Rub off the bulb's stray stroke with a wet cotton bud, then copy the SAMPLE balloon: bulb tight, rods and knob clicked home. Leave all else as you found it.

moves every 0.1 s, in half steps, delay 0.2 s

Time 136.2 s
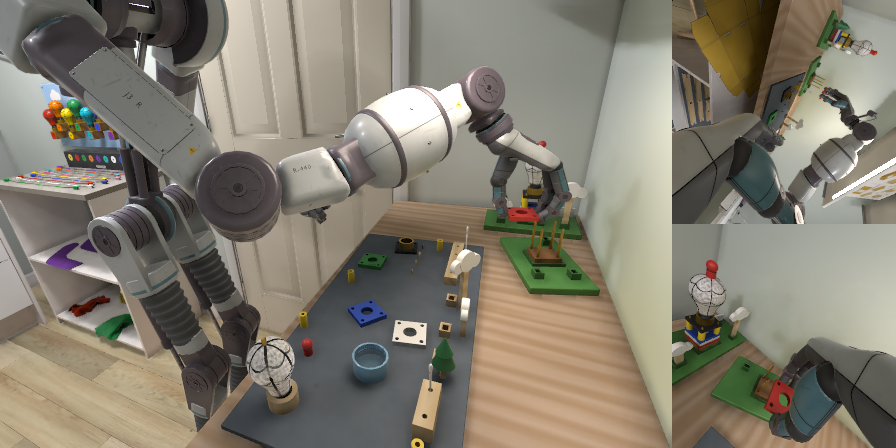C524 R593570411500600500597500477047t521523653i530591655m506591654e462541370 L476569466510438422441434545119t521514652i530370654m506370654e352552560

R538526499501494496500
R514530500
R502524498
hold
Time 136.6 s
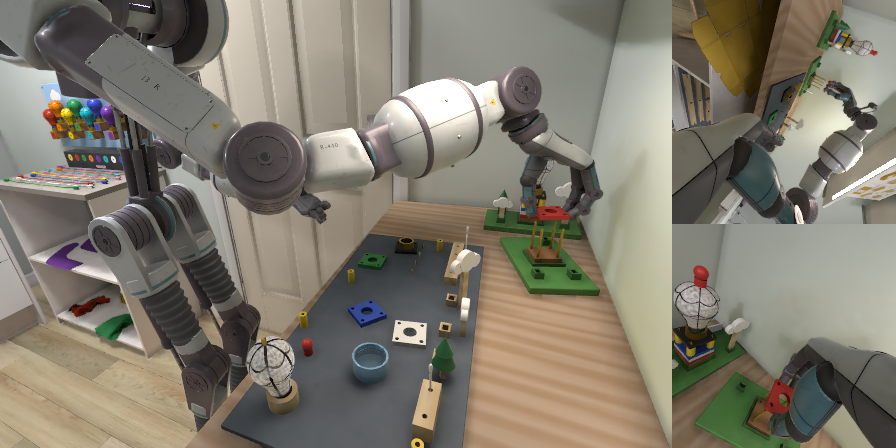C524 R605572411500600500598500483047t521523653i530591655m506591654e472533376 L476569466510438422441433545119t521514652i530370654m506370654e352552560

hold
hold
hold
hold
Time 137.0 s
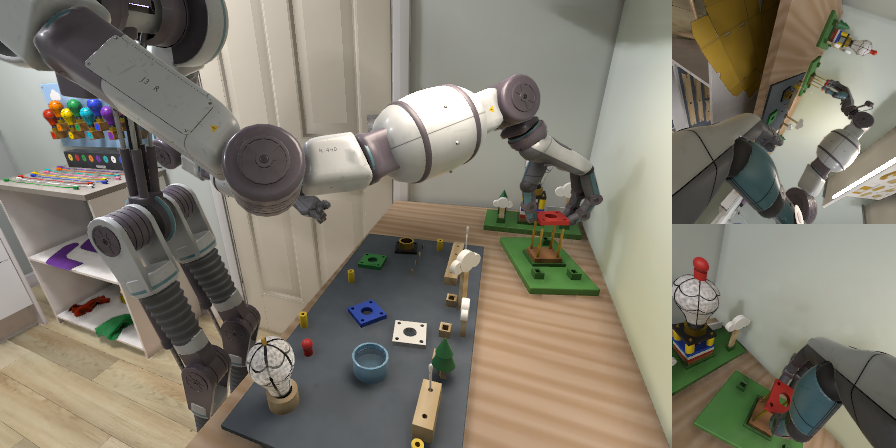C524 R605574411501600500598499483047t521523653i530591655m506591654e471534376 L476568466510438422441434545119t521514652i530370654m506370654e352552560

hold
R498502498
R498506498500500502500
R498510498499500504500
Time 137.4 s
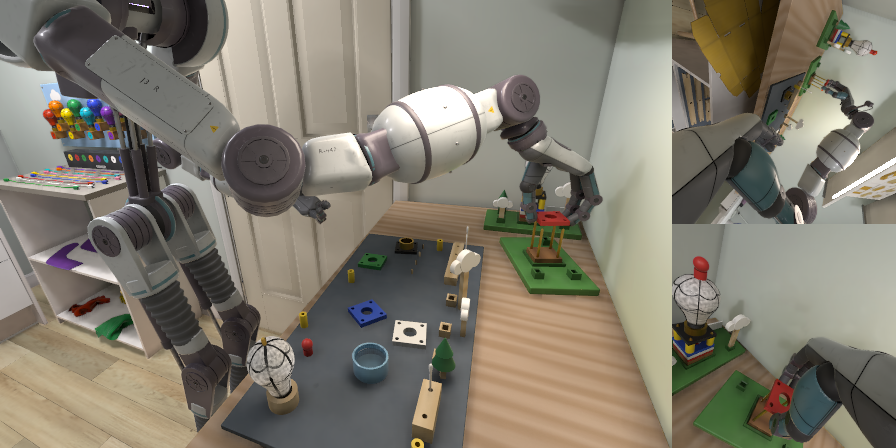C524 R605574411501600500598499483047t521523653i530591655m506591654e471534376 L476569466510438422441434545119t521514652i530370654m506370654e352552560

R500512500
R500512500e503496496
R500514500
R500510498
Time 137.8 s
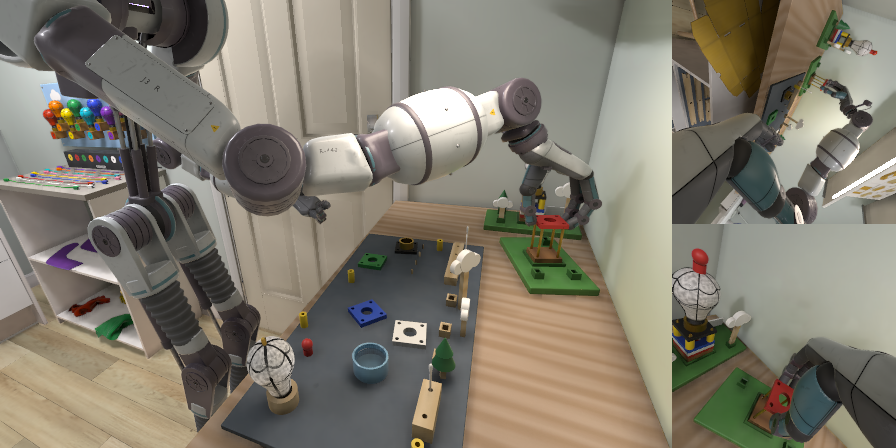C524 R605576411500600500598500483047t521523653i530591655m506591654e471534377 L476568466510438422441434545119t521514652i530370654m506370654e352552560

R498514500
R500510500
hold
R500500500
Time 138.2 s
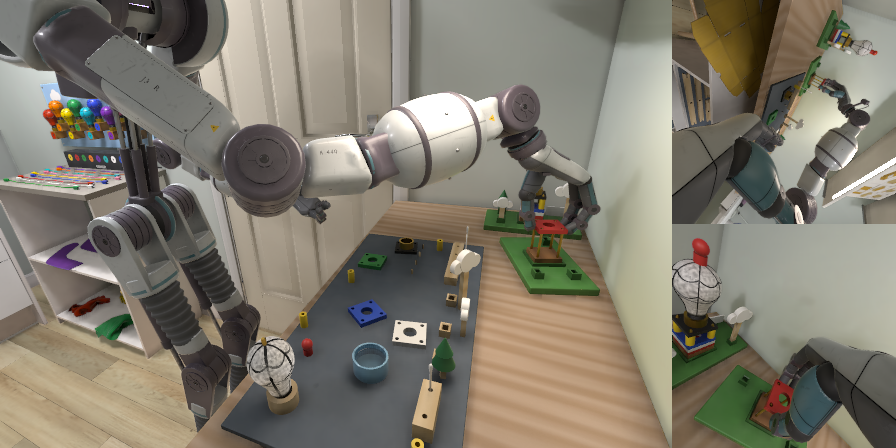C524 R605579410500600500598500483047t521523653i530591655m506591654e471534376 L476569466510438422441434545119t521514652i530370654m506370654e352552560

hold
hold
R500520500
R500540500
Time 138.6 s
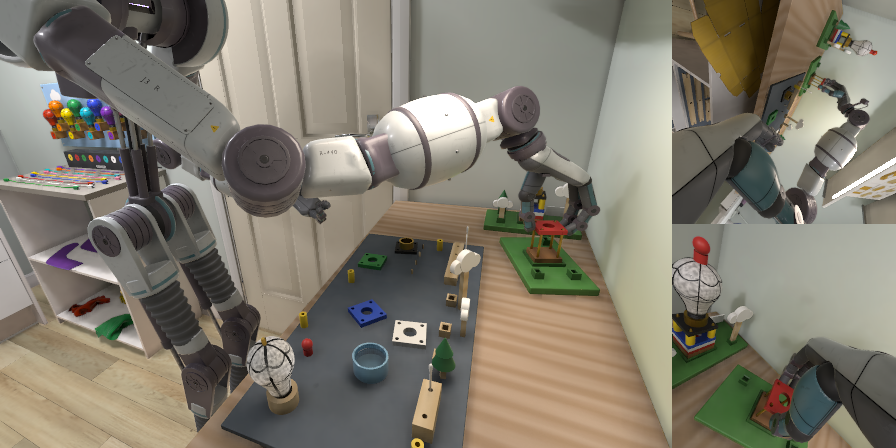C524 R605579411500600500598500483047t521523653i530591655m506591654e471534376 L476569466510438422441434545119t521514652i530370654m506370654e352552560

R500554500
R502548500
R500540500
R498532500t500510499
